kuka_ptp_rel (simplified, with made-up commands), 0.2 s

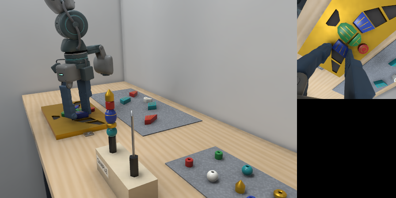R joints 14 32 125 2 19 64, 465 -105 30, 6 0 -100, 98 17 6, 42. Torso joints 224. Base. Camera 84 -739 269, 69 67 -28, 69 -73 -2

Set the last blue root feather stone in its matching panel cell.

PTP_REL {A1 0.06, A2 0.36, A3 0.06, A4 0.08, A5 -0.42, A6 -0.14}
GRIP(35.6)
